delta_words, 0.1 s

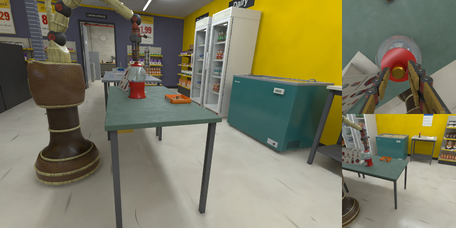R -280 -8 1461, 0 100 1, -26 0 -96, 39. Base. Camera 1050, 1 29 96, 100 -4 0

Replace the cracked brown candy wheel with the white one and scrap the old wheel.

R right 0 close 24
